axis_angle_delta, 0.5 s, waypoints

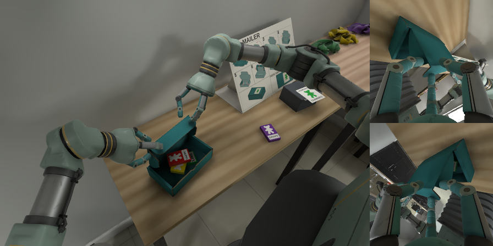R 547 -88 173, -8 68 -73, -90 -37 -24, 37, tips 0 -26 147, 24 14 146, -23 13 146. L 542 78 172, -3 -68 -73, 92 -30 24, 37, tips 0 26 147, 23 -13 146, -23 -13 147. Base. Camera 200 252 675, 49 -46 -74, -71 -70 -4

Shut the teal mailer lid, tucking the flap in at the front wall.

right position: -6.1 -0.1 -3.2; rotation: 0.04 -1.00 0.00 33.7; gripper: 3.7; thumb: 0.0 -0.1 0.0; index: -0.1 -0.1 0.0; middle: 0.0 0.0 0.0
left position: -6.2 -0.3 -3.2; rotation: 0.04 -1.00 -0.01 33.7; gripper: 3.7; thumb: 0.0 0.0 0.0; index: 0.0 0.0 0.0; middle: 0.1 0.0 0.0
base: 0.0 0.0 0.0
